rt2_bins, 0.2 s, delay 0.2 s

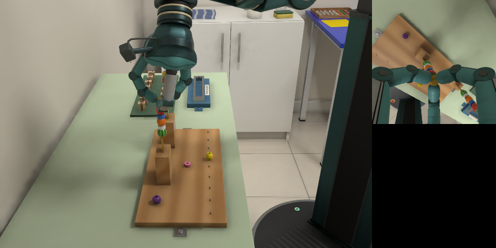R 608 -64 190, 15 -21 -97, -42 -90 12, 10, tips 0 -13 136, 11 6 136, -12 7 136. Base. Camera 927 484 504, -50 -71 -49, -81 58 -3

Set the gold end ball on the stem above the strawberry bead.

0 128 129 127 134 133 139 226 128 126 128 129 129 128 127 128 128 128 128 128
